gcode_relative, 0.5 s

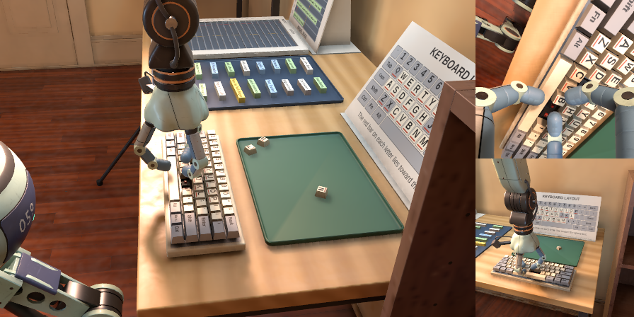R 297 7 38, 0 0 -100, 100 6 0, 26, tips 0 -21 132, 18 10 133, -18 10 133. Base. Camera 325 -637 480, 8 83 -55, 100 -9 1

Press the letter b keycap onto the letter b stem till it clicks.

G91 G1 X5.6 Y0.7 Z0.6 A0.0 B0.0 C0.0 S8.6
M100 (thumb) 0.0 6.4 0.0
M100 (index) -6.5 -3.8 0.1
M100 (middle) 6.5 -3.9 0.1
